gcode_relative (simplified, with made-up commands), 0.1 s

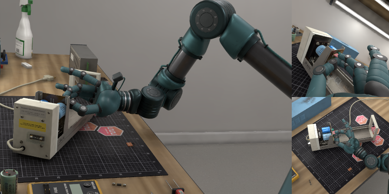R 274 -681 119, 76 -65 6, -58 -63 51, 0, tips 0 -7 143, 35 78 145, 12 1 145, -12 -1 143, -35 78 145. Camera 1244 1 521, -86 -40 -30, -45 89 11

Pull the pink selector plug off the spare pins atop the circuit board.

G91 G1 X-0.8 Y-0.2 Z0.1
